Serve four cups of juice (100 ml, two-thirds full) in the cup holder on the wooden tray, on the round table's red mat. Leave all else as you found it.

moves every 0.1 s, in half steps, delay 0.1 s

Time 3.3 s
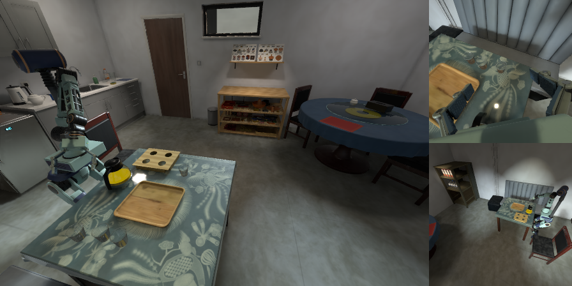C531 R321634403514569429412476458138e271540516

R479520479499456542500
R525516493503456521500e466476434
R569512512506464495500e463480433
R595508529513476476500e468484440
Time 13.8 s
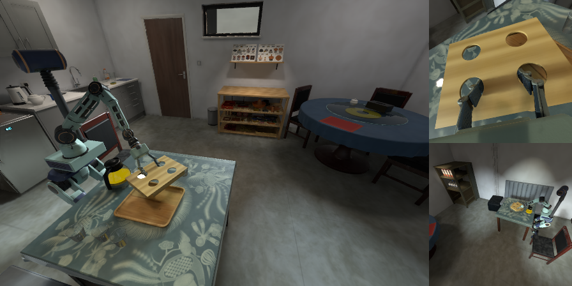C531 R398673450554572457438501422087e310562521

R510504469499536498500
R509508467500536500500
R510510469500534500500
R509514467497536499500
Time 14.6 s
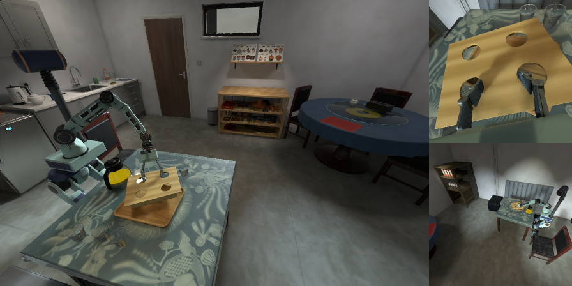C531 R402679436522572434405500469087e324576518

R512516468497536499500e543560478
R511516471499534498500e544560471
R510516469499534498500e541558464
R508516470497532499500e538560458
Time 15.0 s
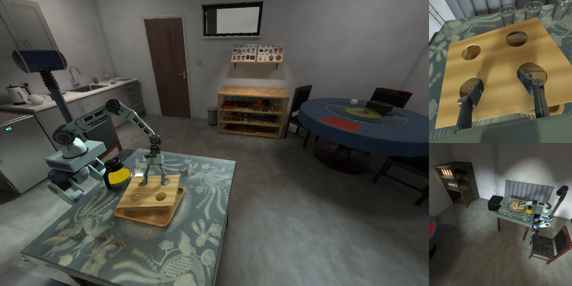C531 R405683429502572430400500497087e333588512

R509516472497530499500e537560452
R508512479499526498500e529552458
R505508482499518498500
R502504490499508498500
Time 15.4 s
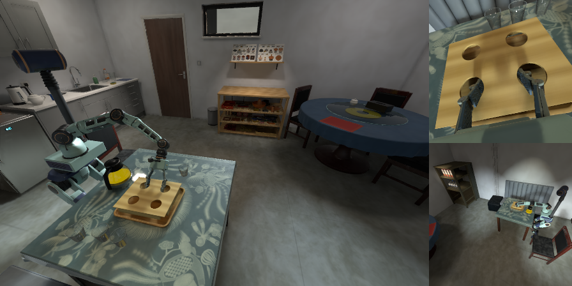C531 R406687424486572432402500520087e341601502

hold
R499498503498500501500
hold
R500498500498502501500
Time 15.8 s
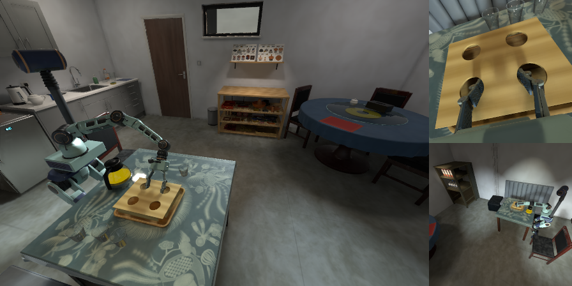C531 R406687423484572432403500522087e342603500

hold
hold
R501504502500500500500
R502510504
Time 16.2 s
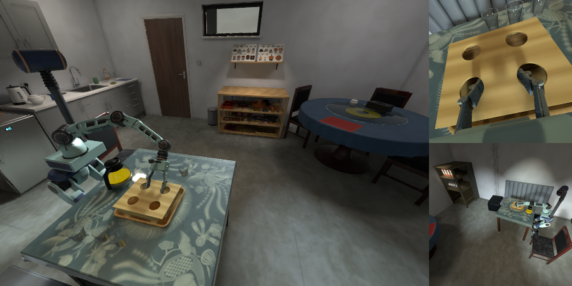C531 R406687423484572432403500523087e342603500

R502516504502498499500
R501518502
R500516500
R501518502
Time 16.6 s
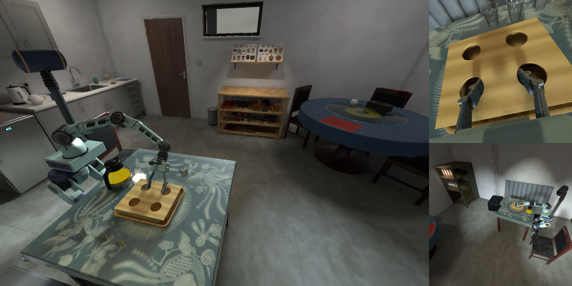C531 R407691424485573433403500522087e342604499

R501514502
R500510500499500498500
hold
R498500501
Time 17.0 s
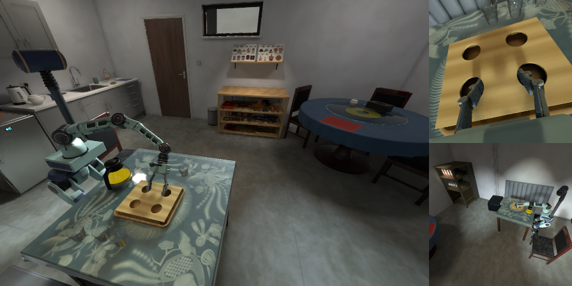C531 R407694424485573433403501523087e343607499

hold
hold
R503498512
R506498523
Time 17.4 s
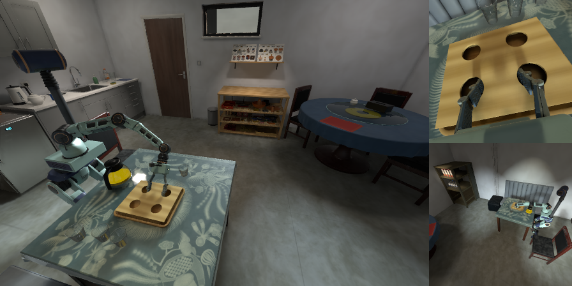C531 R407694424485573433403501523087e343606499

R510498535
R512500545
R513500551498500501500
R512500554
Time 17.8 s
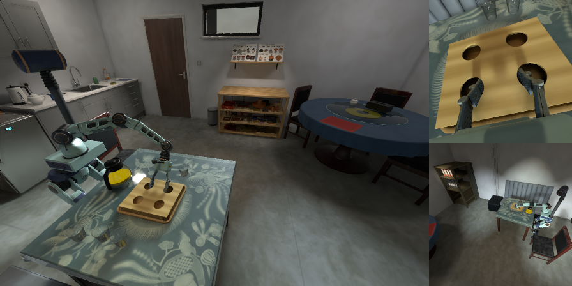C531 R409694432485573433403501523087e342607501

R512500550
R511500543
R509500533
R506500523
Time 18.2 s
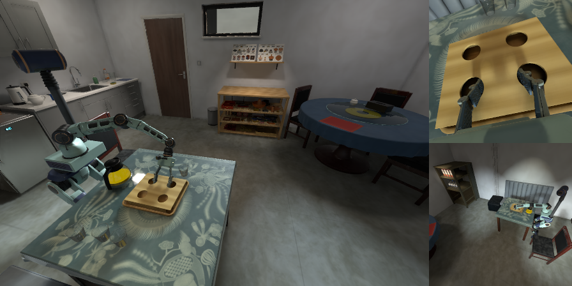C531 R411694442485573433403501523087e342610504

R503498512
R500498504
hold
hold
R500500500500500500528
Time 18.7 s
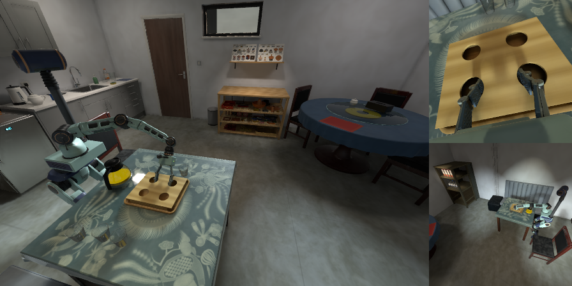C531 R412694444485573433403501523087e342611505

hold
hold
hold
hold
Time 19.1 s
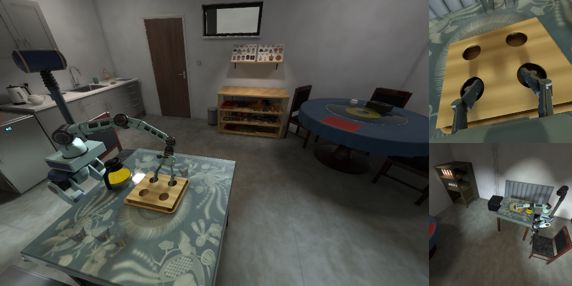C531 R412694444485573433403501523111e342610505

hold
hold
hold
R502490508
R505480515
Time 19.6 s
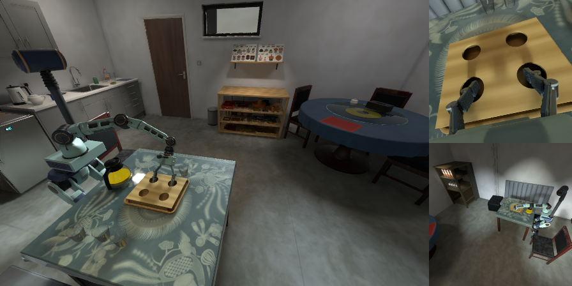C531 R411694444485573433403501523115e342611505

R506466522
R506458523500498500500
R507454521500494500500e490478522
R507458516498488501500e485472529
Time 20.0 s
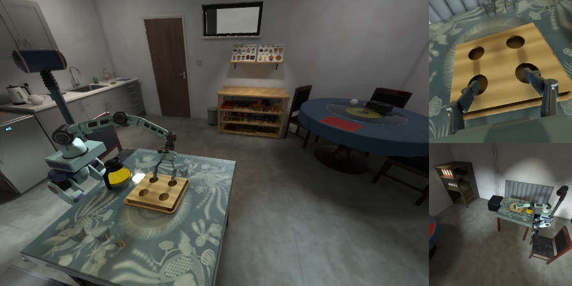C531 R413686449486573433402501521115e341607507

R510464513498478501500
R512472512498472501497
R513480514496468502500
R515486513496464500497
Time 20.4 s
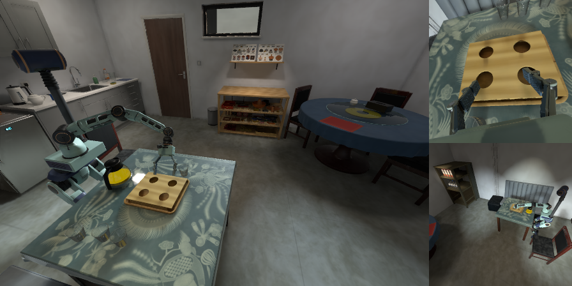C531 R415679452497572431400501504112e337599514

R515486513497462499500
R515486513497462499500
R516488515497462499500
R516488515496462500495
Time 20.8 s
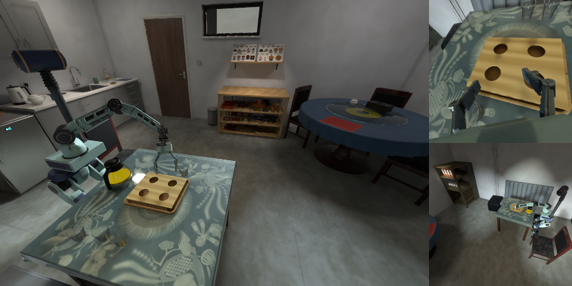C531 R419676455518570431403501476110e330589521

R515488513497462499500
R515492513497462499497
R514494516497464499500
R514496516497464499500
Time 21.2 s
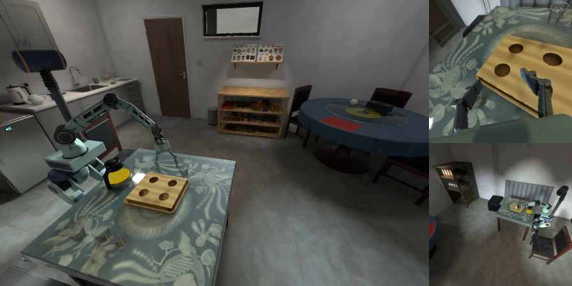C531 R422674458540568439416500446103e323580524

R516498515497462499500
R515500513499462498495
R513500514499464498500
R515498513498464496500
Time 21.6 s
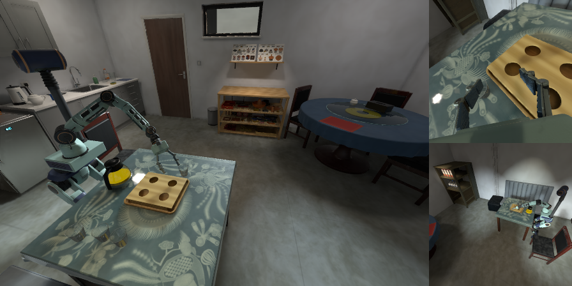C531 R425674461555567450432500427098e321576524

R516500515498462496500
R514500516499462498500
R513500514499462498500
R516500515499462498500e509490472
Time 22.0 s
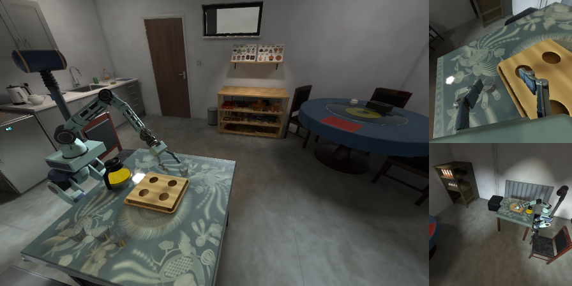C531 R428673465568565466456500410098e320574522

R516502515499462498500e511490466
R513502514500462496500e514492463
R513504514500462496500e517496459
R514504516501464497500e518500459
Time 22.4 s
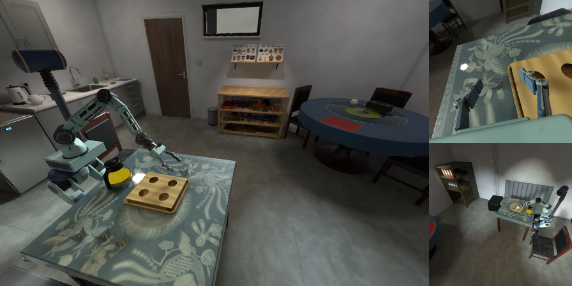C531 R431674468576563487483500401098e323572516

R516504515501464497500
R513504514501466497500
R509504509501472497500
R506504508502480499500
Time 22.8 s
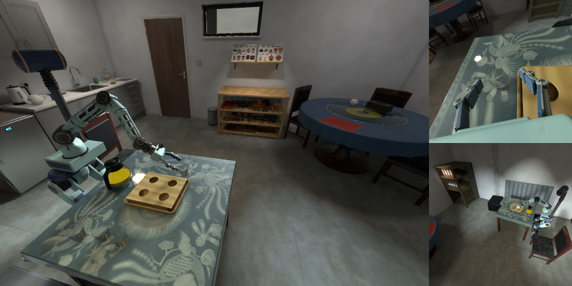C531 R434675471579562507509500400098e327573507

R502502505500488500500
R501500502500496500500
hold
hold
R506510499
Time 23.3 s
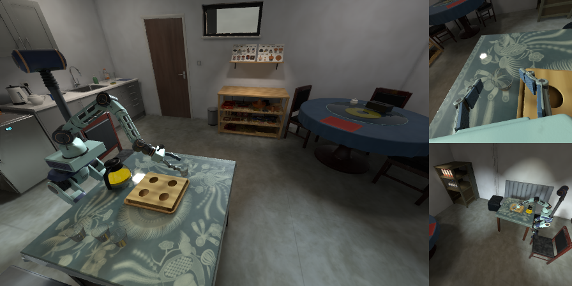C531 R435675472578561513516500401098e329574504

R514520502500500500497
R519528502
R521532502500502500492
R521532503
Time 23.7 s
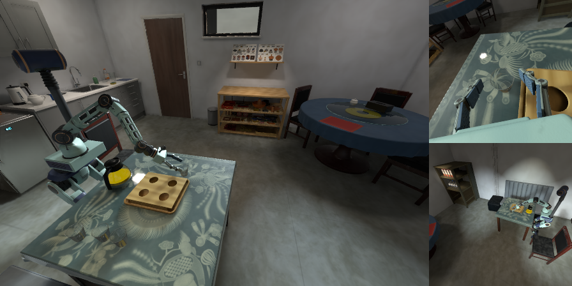C531 R437679472578561513516500401095e331578504

R520532504
R517526503
R514518502
R507510501
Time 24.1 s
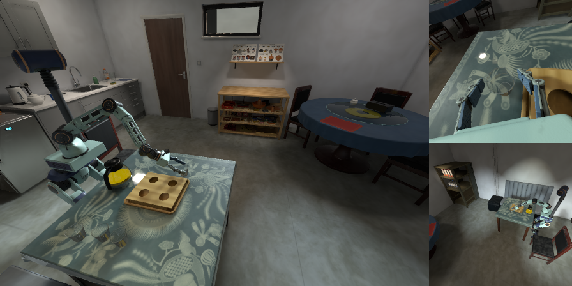C531 R442685473578561512515500401090e334584503

hold
hold
R500500500500500500473
R500500500
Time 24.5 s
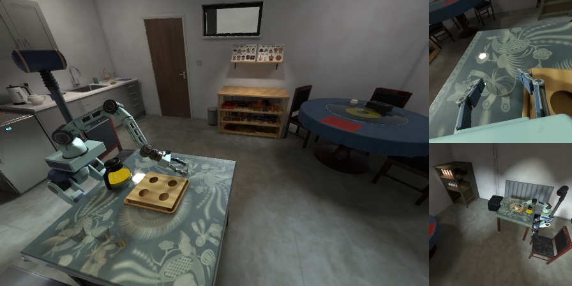C531 R443687473578561512515500401090e335585503

hold
hold
hold
hold
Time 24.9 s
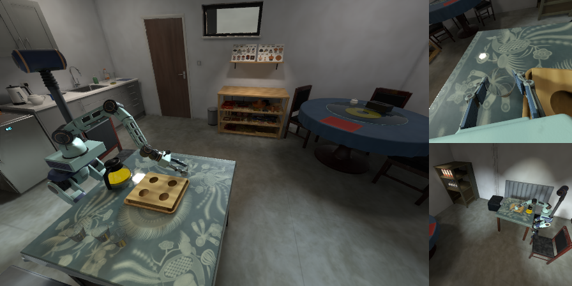C531 R443686473578561512515500401064e335585503

hold
hold
R498486496
R497472493
R493456484499502498500
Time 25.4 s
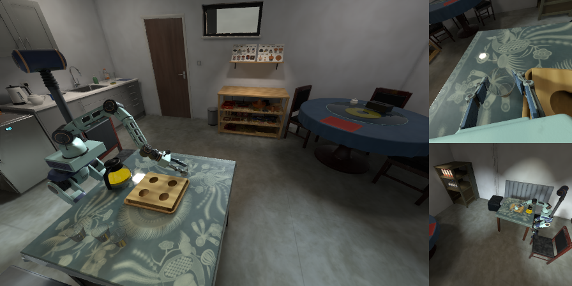C531 R443686473578561512515500401064e335585503

R488450475500504500500
R482446460500506500500
R475450445500510500500
R469462433500512500500
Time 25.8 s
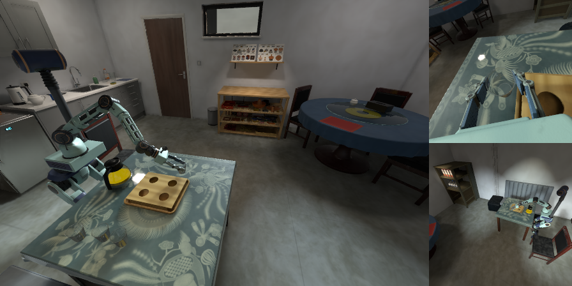C531 R440675467579561510512500401063e331577501

R466476425500512500500
R466494425500510500500
R469504428500510500500
R474510439500510500500
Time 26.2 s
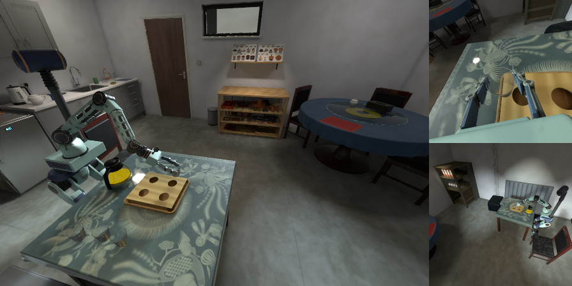C531 R433669452579561503504500400063e328571497

R479512455500508500500
R489506476
R497502493500502500500
hold
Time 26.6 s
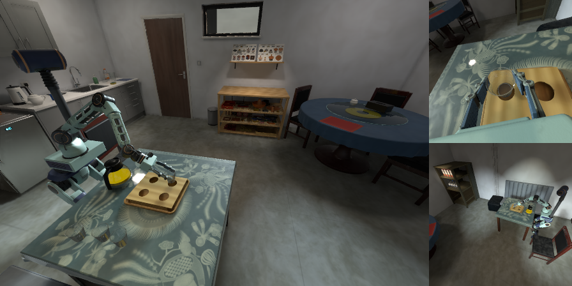C531 R428671441580561499499500400063e330572493

hold
R500506500
R502512499
R502520499
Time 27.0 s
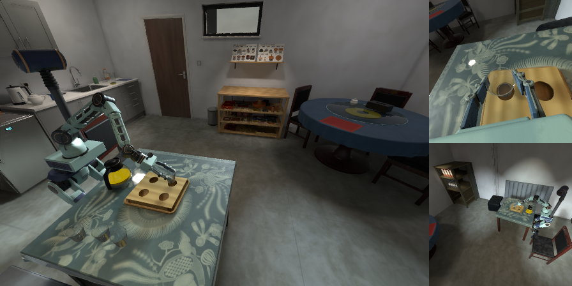C531 R428672441579561498498500400063e330572493

R502526499
R500530500
R500530500
R500530500
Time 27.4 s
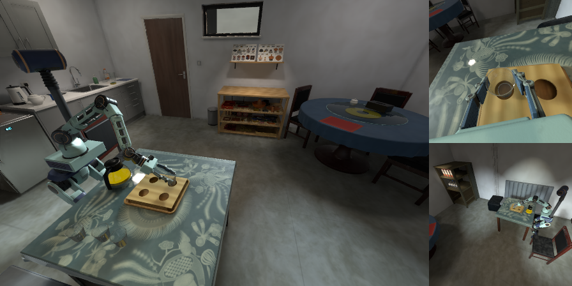C531 R429677441579561498498500400063e332576493

R500528500
R500524500
R500516500
R500510500
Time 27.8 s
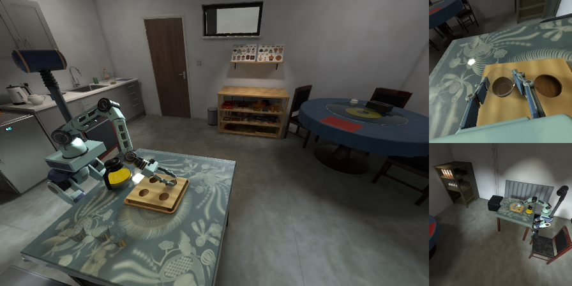C531 R429683441580561498498500400063e335581493

hold
hold
hold
R500500500500500500524
hold
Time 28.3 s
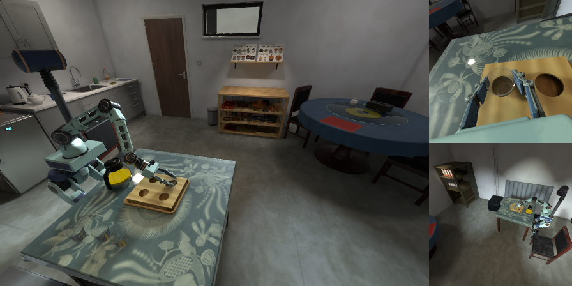C531 R429684441579561498498500400063e335582493

hold
hold
hold
hold
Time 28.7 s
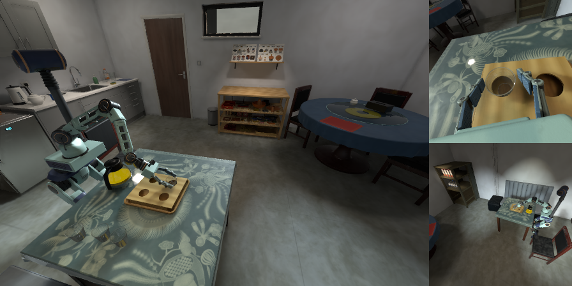C531 R429684441579561498498500400088e335582493

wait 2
R489486501
R480472500
R471460494
R465458485500502500500
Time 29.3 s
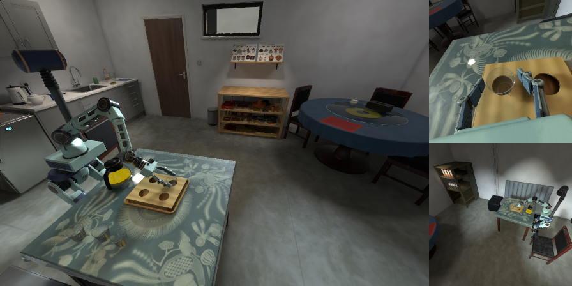C531 R427681441580560498498500400088e333579494

R460458470500506500500
R457462454501510502503
R456472432501512502500e487478482
R455482417500514500503
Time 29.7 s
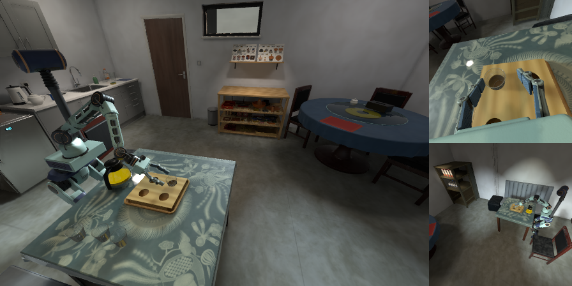C531 R418672435579561495493500400089e328570492

R454488409500518500500
R452490405500518500503
R453494407500518500500
R452498405500518500500
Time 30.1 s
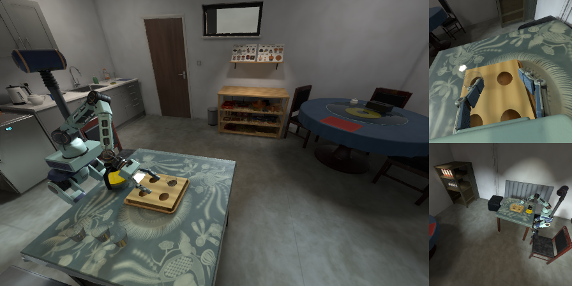C531 R408669416578561485481500402095e327568486

R452502405500518500500
R452504405498518501500
R452506405498518501500
R453508407500518500503
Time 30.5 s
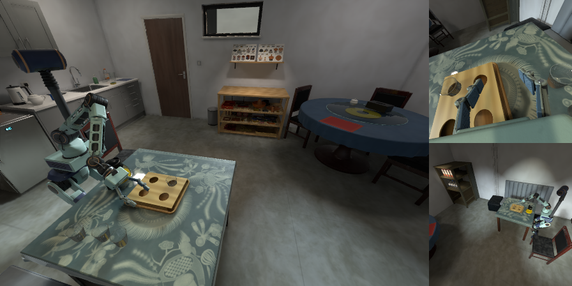C531 R398669395575561475468500405095e328569477

R452510405501520502500
R454512409500518500500
R456514414498516501500
R459516420500516500500
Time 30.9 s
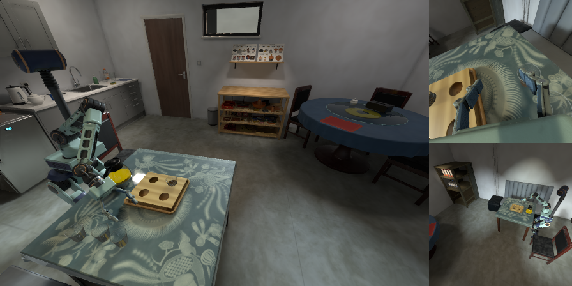C531 R387671374571561465456500410098e329573466

R468512435500514500500
R475512450498510501500
R486506474498506501500
R494502492
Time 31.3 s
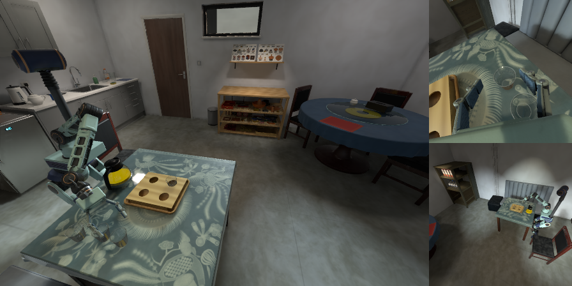C531 R380674359567561459448500415098e330578458

hold
hold
R507510497
R515520493500500500497
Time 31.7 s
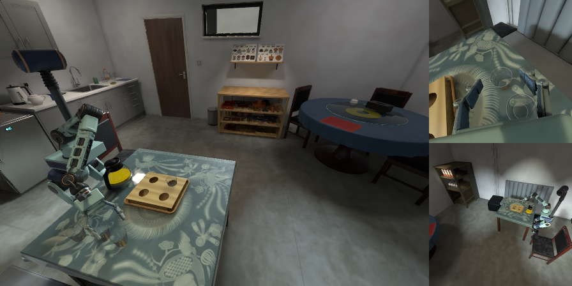C531 R379675358567561458447500415098e330578457

R521528488
R521532488502500499493e516536491
R521534488e516538491
R521532488e510534489
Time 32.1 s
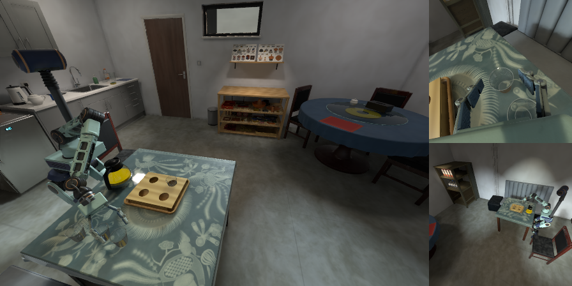C531 R383680356567562458447500415090e332584455

R515526489e507526490
R510520493e506520493
R507510497e503510497
R502504499e502504499
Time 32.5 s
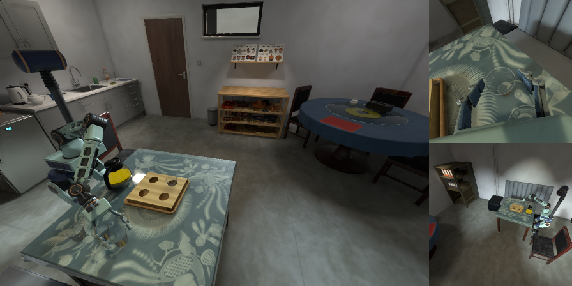C531 R387686354567561458447501415090e334590453

hold
R500500500500502500473
hold
R500500500
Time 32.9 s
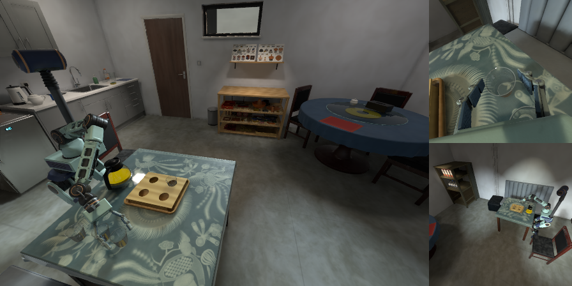C531 R387687354567561458446500416089e334591453

hold
hold
hold
hold
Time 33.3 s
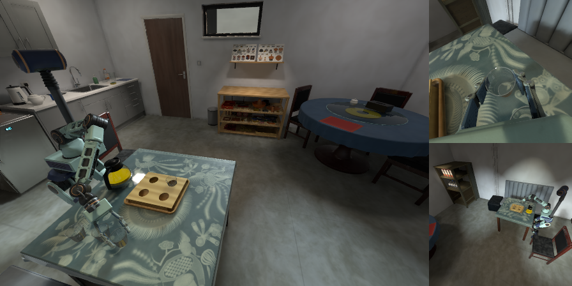C531 R387687354567561458446500416064e335591453

hold
R502486504500498500500
R507472510
R514464526498494501500
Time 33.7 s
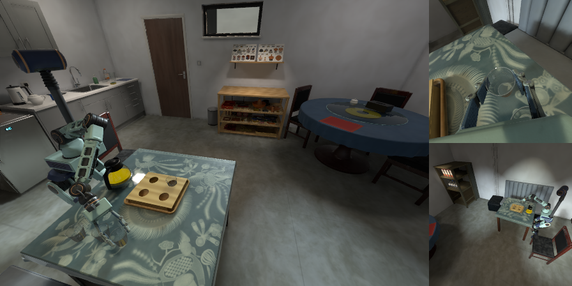C531 R388685354567561458447501415063e334590453

R525462546498492501500
R538464564500488500500
R547468578500486500500
R553472586500484500500
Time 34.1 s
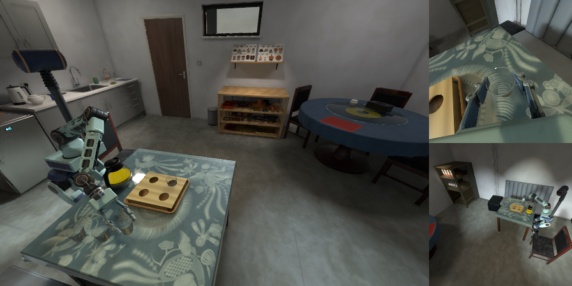C531 R394677366570561462453500412063e333583460

R553474592500482500500
R552478590500482500500
R555480591500482500500
R556484593500482500500
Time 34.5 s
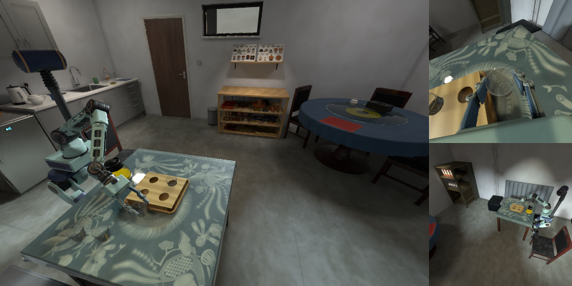C531 R405671386574561471464499407063e332576471

R555490591502482499500
R551498587502482499500
R547506578500484500500
R538510564500488500500
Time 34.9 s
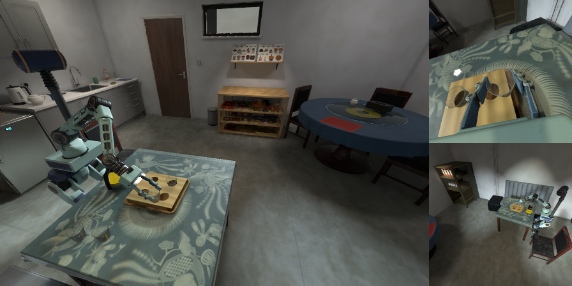C531 R417670405577561481477500403063e331573479

R530512550500490500500
R514508526
R504502509
hold
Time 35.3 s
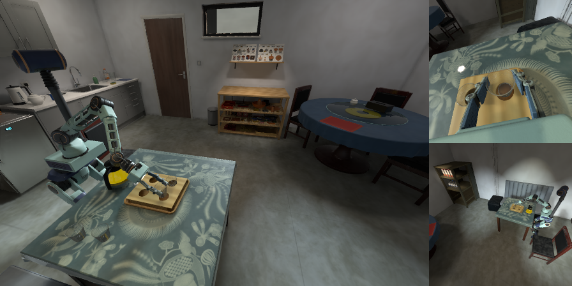C531 R422672414578561486482499402063e332575483

hold
R503506501
R503512503502500499500
R503518503
R503524503
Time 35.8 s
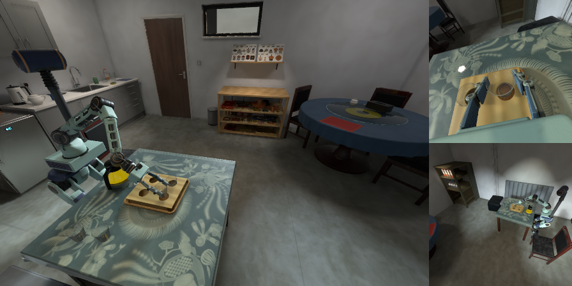C531 R422673414578561486482500402063e332575483

R503528503
R503530501500502500500
R500530500
R500528500
